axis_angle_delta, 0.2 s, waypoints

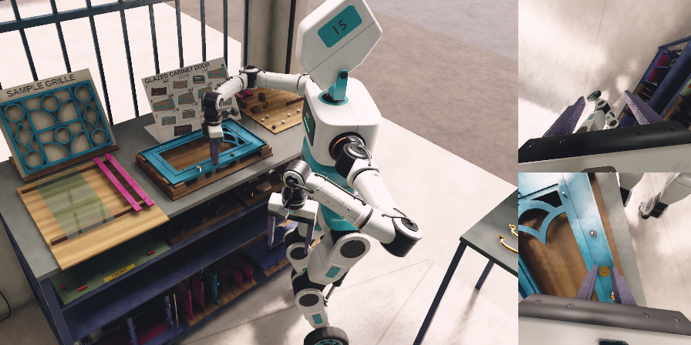R 471 -136 80, 0 0 -100, -16 99 0, 32. L 260 419 169, 0 0 -100, 94 -35 0, 95. Base. Camera 465 1294 1123, -10 -78 -61, -100 9 4

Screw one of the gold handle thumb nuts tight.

right position: 0.0 0.0 0.0; rotation: 0.00 0.00 1.00 39.7; gripper: 1.9
left position: 0.0 0.0 0.0; rotation: -0.02 -0.07 -1.00 0.5
base: 0.0 0.0 0.0
